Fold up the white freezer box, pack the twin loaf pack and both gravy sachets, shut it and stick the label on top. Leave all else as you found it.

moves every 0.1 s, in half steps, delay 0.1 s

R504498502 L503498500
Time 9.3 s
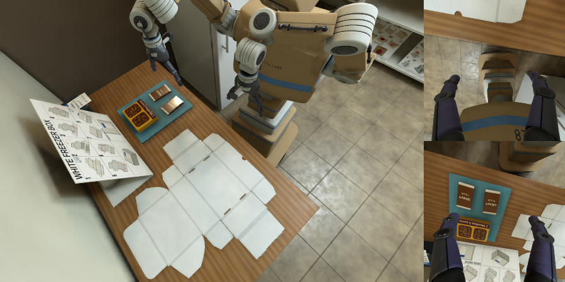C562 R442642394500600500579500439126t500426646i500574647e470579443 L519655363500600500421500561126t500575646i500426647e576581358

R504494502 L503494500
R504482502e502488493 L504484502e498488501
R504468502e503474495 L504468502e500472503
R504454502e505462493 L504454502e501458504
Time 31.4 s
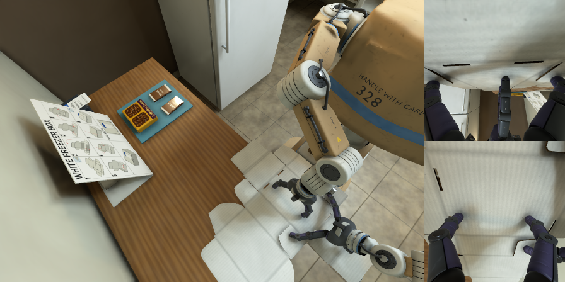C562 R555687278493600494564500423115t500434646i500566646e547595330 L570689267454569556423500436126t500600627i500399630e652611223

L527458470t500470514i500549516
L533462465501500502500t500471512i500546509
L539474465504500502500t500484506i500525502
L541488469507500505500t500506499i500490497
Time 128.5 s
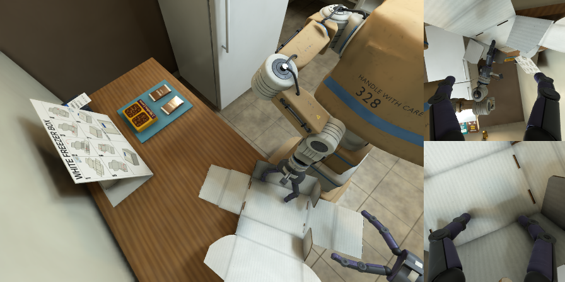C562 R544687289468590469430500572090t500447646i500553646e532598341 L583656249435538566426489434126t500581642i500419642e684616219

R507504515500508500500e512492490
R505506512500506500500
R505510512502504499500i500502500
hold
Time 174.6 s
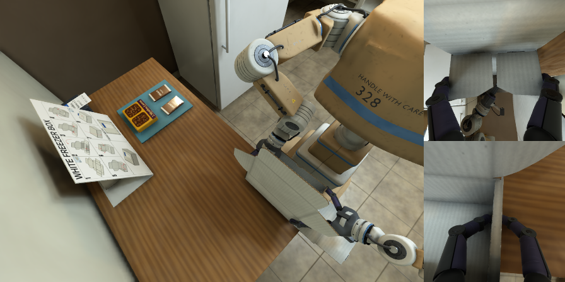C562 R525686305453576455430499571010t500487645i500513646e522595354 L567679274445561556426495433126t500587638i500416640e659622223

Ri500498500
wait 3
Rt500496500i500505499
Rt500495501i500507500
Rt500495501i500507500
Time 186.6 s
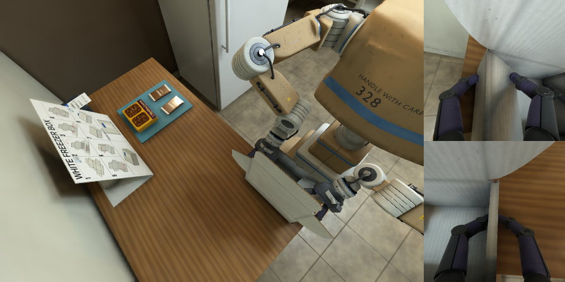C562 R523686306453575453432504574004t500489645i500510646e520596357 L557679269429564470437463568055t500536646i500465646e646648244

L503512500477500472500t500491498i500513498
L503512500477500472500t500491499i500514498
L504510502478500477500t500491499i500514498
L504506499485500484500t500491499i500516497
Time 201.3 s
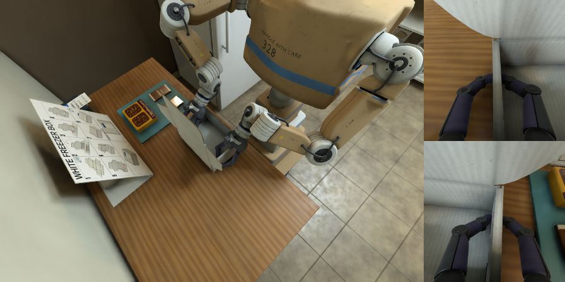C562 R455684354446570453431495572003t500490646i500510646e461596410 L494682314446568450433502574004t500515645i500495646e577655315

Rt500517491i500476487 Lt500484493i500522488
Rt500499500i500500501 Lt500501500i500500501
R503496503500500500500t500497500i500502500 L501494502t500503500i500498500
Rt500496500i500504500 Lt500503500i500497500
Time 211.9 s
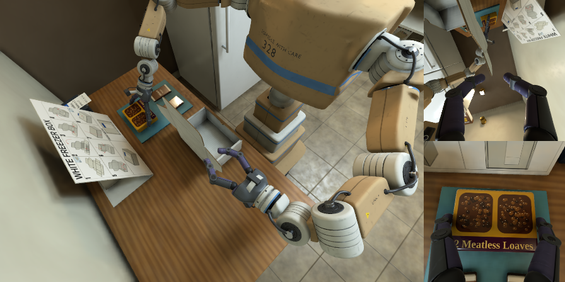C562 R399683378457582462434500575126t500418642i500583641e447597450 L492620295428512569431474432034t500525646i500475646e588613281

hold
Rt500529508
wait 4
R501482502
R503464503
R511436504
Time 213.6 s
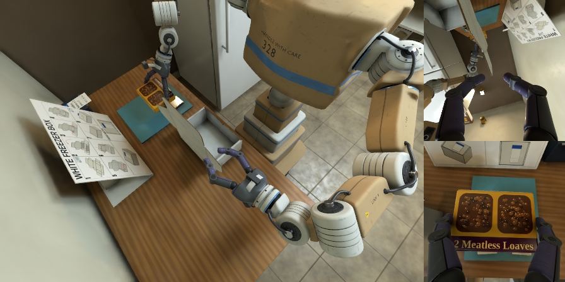C562 R428659389456581462434500575126t500420642i500581642e451582466 L492620295428512569431474432034t500525646i500475646e588614281

R611490446
R601496418
R593498405e536466342
R588500405502498499500e550476353
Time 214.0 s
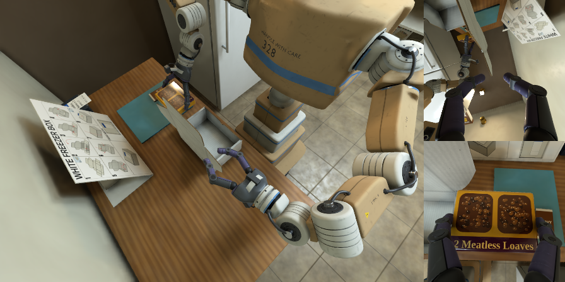C562 R449658378456582462434500575126t500420642i500581642e453574445 L492620295428512569431474432034t500525646i500475646e588613281

R589498404e560484365
R588498405
R586498403
R581498410e583496406
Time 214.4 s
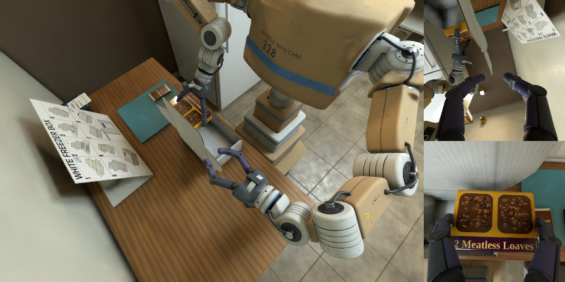C562 R467659357457582463434499575126t500420642i500581642e465570416 L492620295428512569431474432034t500525646i500475646e588614281

R572498420e582494423
R554496440e561500448
R535496464
R516496485
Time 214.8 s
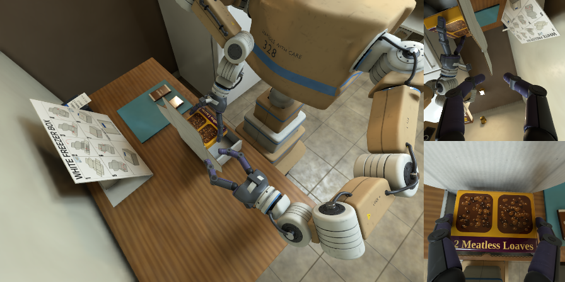C562 R481660342457582463434499575126t500420642i500581642e481569400 L493620294428512569431474432034t500525646i500475646e588613281

R506496498
hold
hold
hold
hold
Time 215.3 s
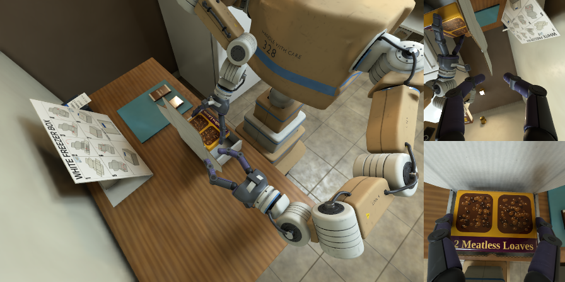C562 R482660341457582462434500575126t500420642i500581642e483570398 L492620294428512569431474432034t500525646i500475646e588614281

R498496504
R497496505498500501500
hold
hold
hold
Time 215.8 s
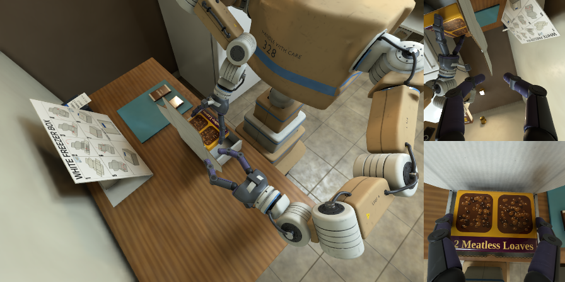C562 R481660341457582462434500575126t500420642i500581642e483570398 L492620294428512569431474432034t500525646i500475646e588614281

R501508504
R503524503
R501548502t500530508i500456509
R501562502
R503572503
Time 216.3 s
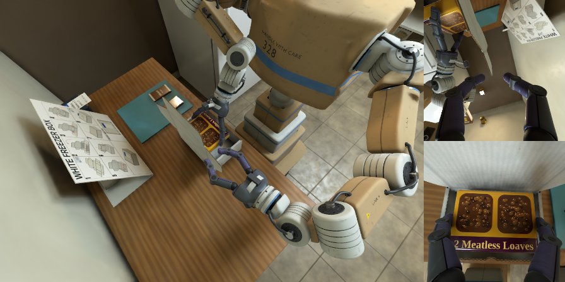C562 R481665341457582462434500575126t500420642i500581642e483574396 L493620294428512568431474432034t500525646i500475646e588614281

R503566503e493562482
R503552503e487560490
R501538504
R499528506
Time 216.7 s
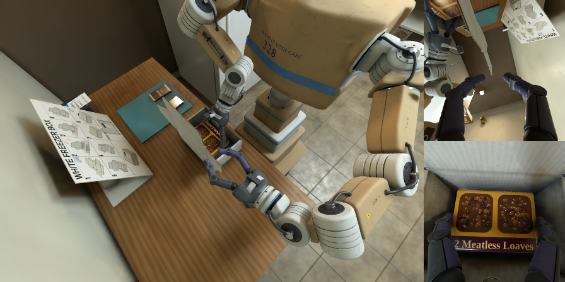C562 R482679341457582462434500575126t500420642i500582642e482586393 L492620294428512568431474432034t500525646i500475646e588613281

R501520504t500522507i500467509
Rt500507503i500489505
R501500502t500499499i500501499
Rt500497498i500503498
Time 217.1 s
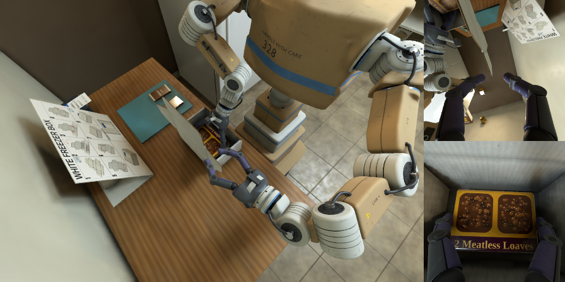C562 R481684341457582462434500575126t500419642i500582641e482590392 L492620294428512569431474432034t500525646i500475646e588613281

Rt500495497i500504497
Rt500490493i500509494
Rt500492495i500507495
Rt500496497i500502498
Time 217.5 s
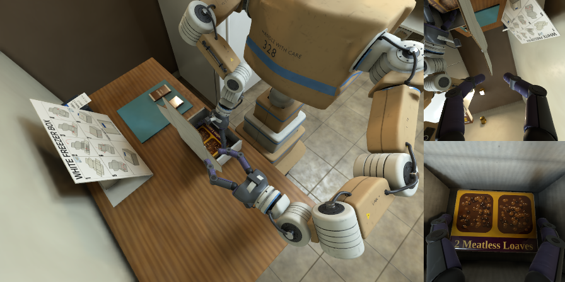C562 R481684341457582462434500575126t500413638i500587638e482590392 L493620294428512569431474432034t500525646i500475646e588613281

hold
Ri500499501
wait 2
R501482504
R501462504
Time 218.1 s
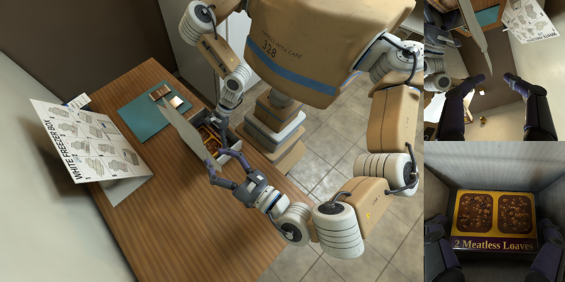C562 R481684341457582462434500575126t500409635i500590636e482590392 L492620294428512569431474432034t500525646i500475646e588613281

R502432509t500500501
R501412514
R497410521e496428529
R492422528t500507505i500494505e503426532
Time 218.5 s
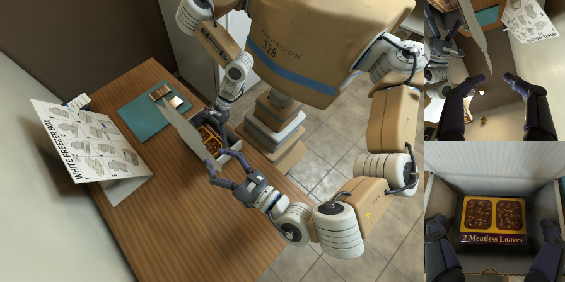C562 R482672342457582462434500575126t500409636i500590636e480581395 L493620294428512569431474432034t500525646i500475646e588613281

R480444539t500515509i500488508e488442539
R468462552t500515509i500487508e468464547
R448480569t500512506i500486507e447480562
R433488586t500508502i500488504e434488577
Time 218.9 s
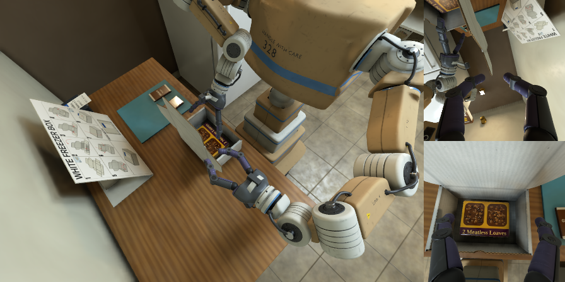C562 R478660349457582462434500575126t500421644i500581643e478569403 L493620294428512569431474432034t500525646i500475646e588613281

R424494596t500506501i500489502e428494595
R420494602t500504500
R417494604503500497500t500504500i500495500
R420496602505500496500t500509500i500495500
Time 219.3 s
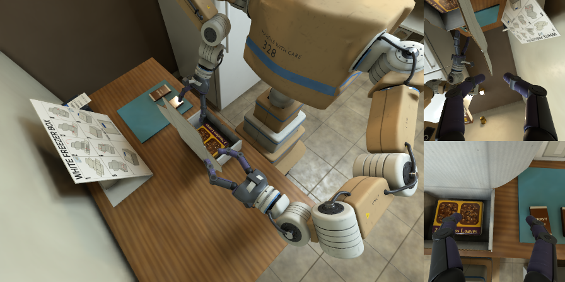C562 R463659367457582461433500575120t500431646i500567647e464567422 L492620294428512569431474432034t500525646i500475646e588614281

R437500580506500492500t500509500i500495500
R451504561508498491500t500509500i500495500
R463504540510496490500t500506500i500495500
R470506533512496490500t500506500i500495500
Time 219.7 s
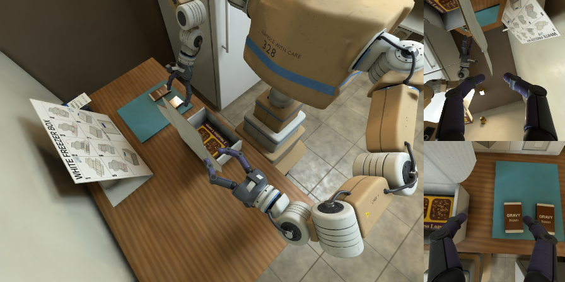C562 R449659384461585464433501574103t500441646i500561647e453571448 L492620295428512568431474432034t500525646i500475646e588614281

R471506531512496490500t500505500i500495500
R471506534511496488500t500506500i500490500e494524536
R473506533511496488500i500495500e494522531
R474506529511496488500t500504500i500495500
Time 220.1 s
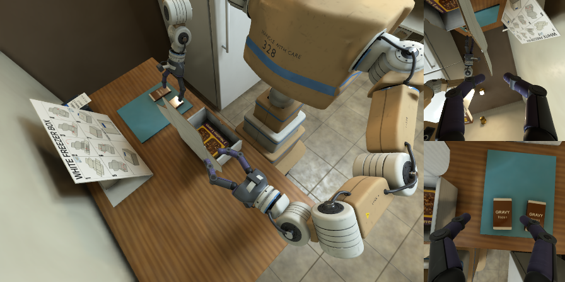C562 R443661390469590470430500572089t500448646i500554647e452575458 L492620295428512569431474432034t500525646i500475646e588614281

R481504521508498491500t500499500i500496500
R490500513505498496500t500500499i500496500
R496498508503500497500t500501499
Rt500502500i500494500
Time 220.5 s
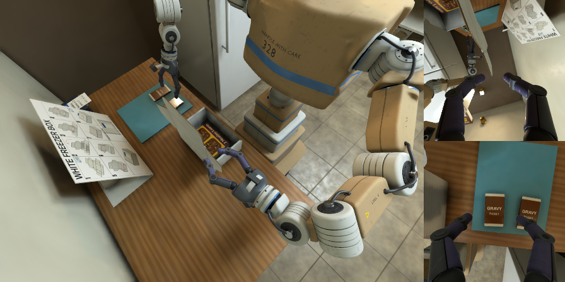C562 R438663395476594475429500570082t500450646i500549647e451577462 L492620295428512568431474432034t500525646i500475646e588614281

Rt500509500i500484499
Rt500502500i500495500
Rt500499500i500505500
hold
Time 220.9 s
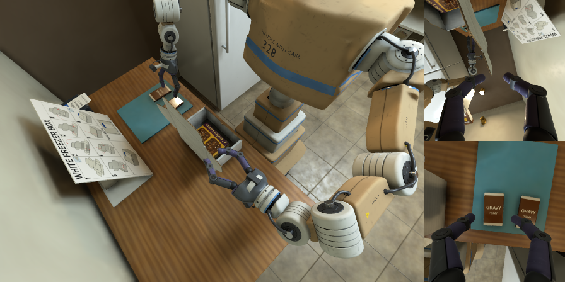C562 R438663395476594476429500570065t500456646i500538646e452577462 L492620295428512569431474432034t500525646i500475646e588614281

R504498499
hold
hold
hold
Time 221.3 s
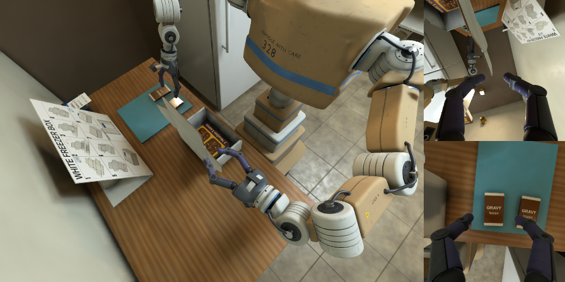C562 R438663395476594476429500570077t500453646i500547646e451577462 L492620295428512569431474432034t500525646i500475646e588614281

R502512499
R500530497
R496556495
R495572494e483556483
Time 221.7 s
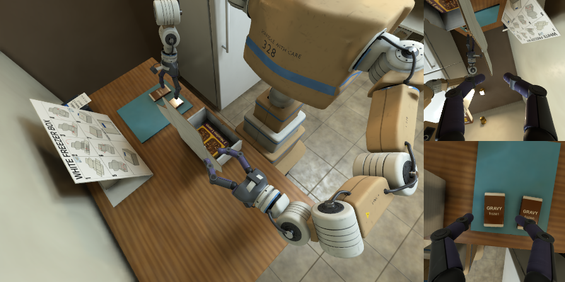C562 R438666394476594476429500570077t500453646i500547646e451579461 L492620295428512568431474432034t500525646i500475646e588613281

R495572494
R496560495
R496546495
R497532497
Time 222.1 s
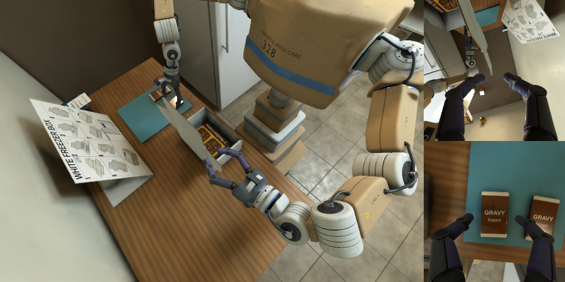C562 R437680393477594476429500570077t500453646i500547646e448588457 L492620295428512568431474432034t500525646i500475646e588614281

R500518500
hold
hold
Rt500506500i500494500
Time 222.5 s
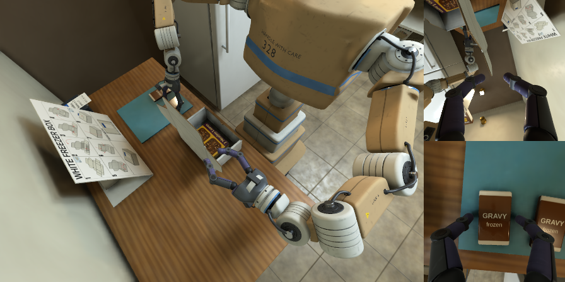C562 R436685392476594476429500570077t500453646i500547646e448591456 L492620295428512568431474432034t500525646i500475646e588614281

Rt500512500i500488500
Ri500488500
Rt500511500i500488500
Rt500501500i500498500
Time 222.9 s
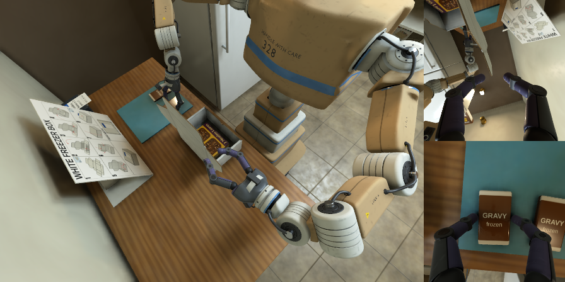C562 R436685392476594476429500570059t500462646i500538647e448591456 L492620295428512569431474432034t500525646i500475646e588614281

Rt500505499i500492499
Rt500509498i500485497
Rt500510498i500483497
Rt500512498i500482497
Rt500513498
hold
Ri500483497
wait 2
R503482500
R503462500
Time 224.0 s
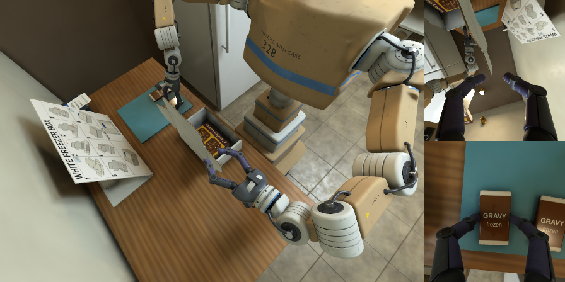C562 R436685392476594476429500570054t500465646i500536646e448591456 L492620295428512569431474432034t500525646i500475646e588614281

R503434500
R503414500
R506406495
R514414489
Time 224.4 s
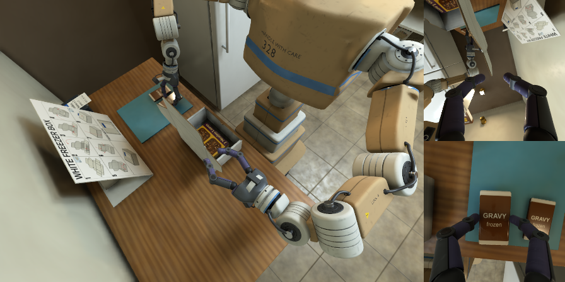C562 R436673392476594475429500570054t500465646i500536646e449586459 L492620295428512569431474432034t500525646i500475646e588614281

R530436467e511454463
R547464446500502500500
R566484423
R577492411500504500500
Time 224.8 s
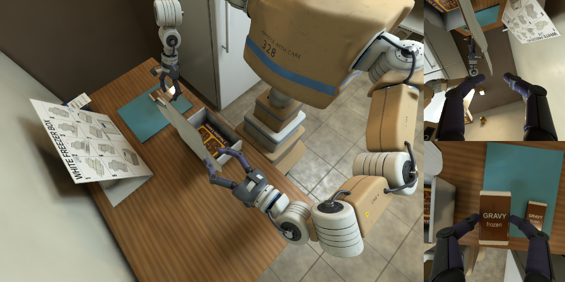C562 R442661386476594475429500571054t500465646i500536646e451577453 L492620295428512569431474432034t500525646i500475646e588613281

R583494406
R585494405500504500500
R586496403
R586496403500502500500
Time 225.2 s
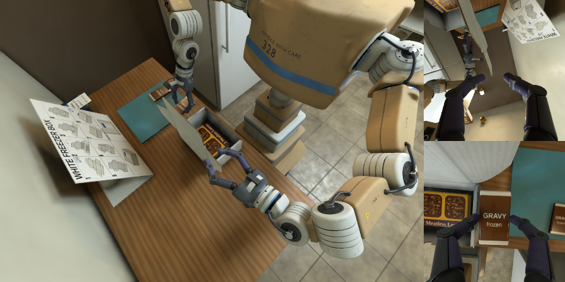C562 R458660367475594477431500572054t500465646i500536646e456574429 L492620295428512569431474432034t500525646i500475646e588614281

R586496403498502501500e571498390
R584496407498504501500e580498398
R580494411e588492412
R572494420499502498500e585496427
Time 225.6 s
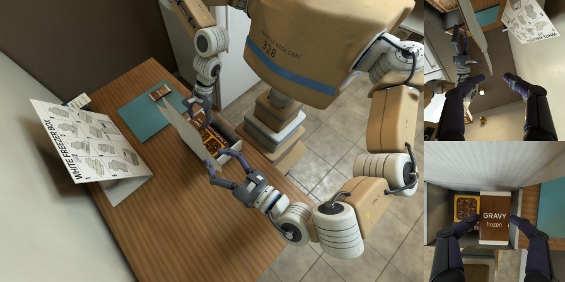C562 R475660347474594478433499574054t500465646i500536646e471573407 L492620294428512569431474432034t500525646i500475646e588613281

R554496440497502500500e565506447
R535496464
R514498486
R503496497
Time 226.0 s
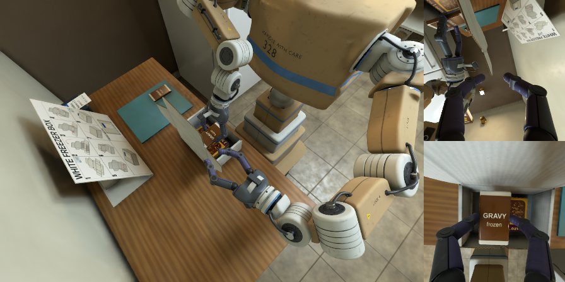C562 R487660334474594478434500575054t500465646i500536646e485573395 L493620294428512569431474432034t500525646i500475646e588613281

hold
hold
hold
hold
R499498506
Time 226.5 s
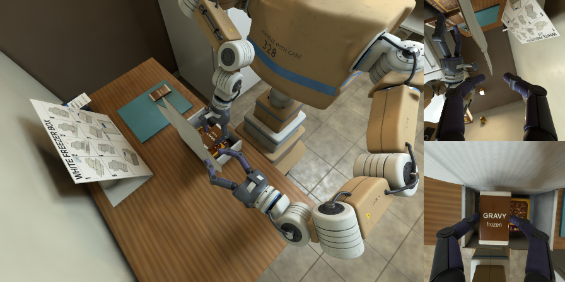C562 R487660333474594477434500575054t500465646i500536646e485573395 L493620294428512569431474432034t500525646i500475646e588613281

hold
hold
hold
R501512504
R501530504
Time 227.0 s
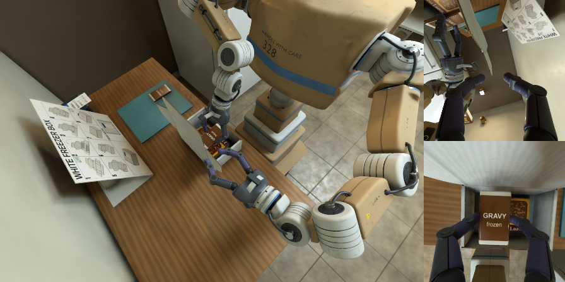C562 R487660333474594477434500575054t500465646i500536646e485573395 L492620294428512569431474432034t500525646i500475646e588613281

R500554503
R498566504
R501562504
R501546504
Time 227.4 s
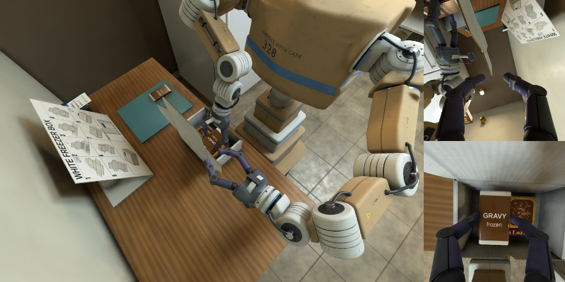C562 R487670333474594477434500575054t500465646i500536646e484580393 L492620294428512568431474432034t500525646i500475646e588613281

R501532504
R500522503t500509499i500487498
R500512503t500503500i500495500
Rt500499500i500501500
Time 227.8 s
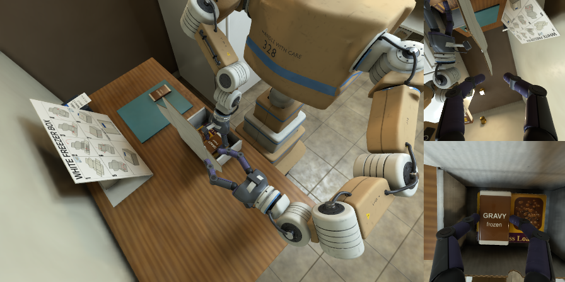C562 R487678334474594477434500575054t500465646i500536646e484585391 L492620294428512569431474432034t500525646i500475646e588613281

R501498504t500497500i500503500
Rt500495500i500505500
Rt500492500i500507500
Rt500494500i500505500
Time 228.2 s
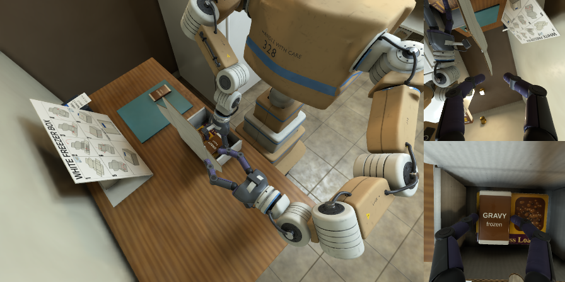C562 R487679334474594477434500575061t500461646i500539647e484586391 L493620294428512569431474432034t500525646i500475646e588613281

Rt500498500i500502500
hold
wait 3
R500480503
R501460504
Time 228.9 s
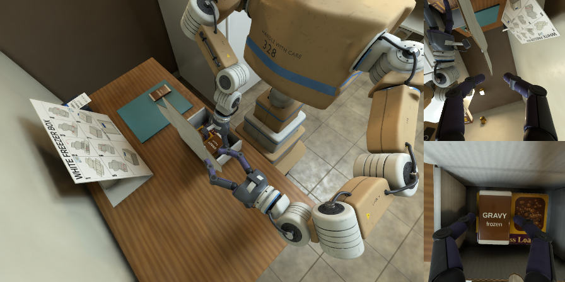C562 R487679334474594477434500575070t500457646i500543647e484586391 L492620294428512569431474432034t500525646i500475646e588613281

R502434512
R501418520
R489422534
R477440547
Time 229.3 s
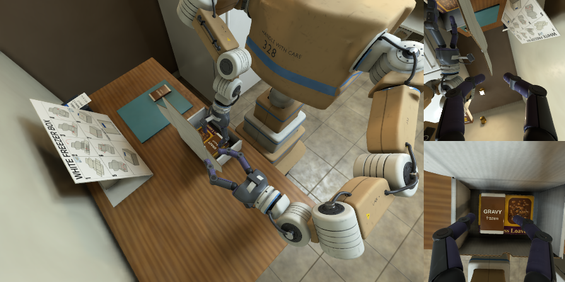C562 R487665336474594477434500575070t500457646i500543647e483578394 L493620294428512569431474432034t500525646i500475646e588613281

R458468565
R439484581
R425492595
R417494607e431488598
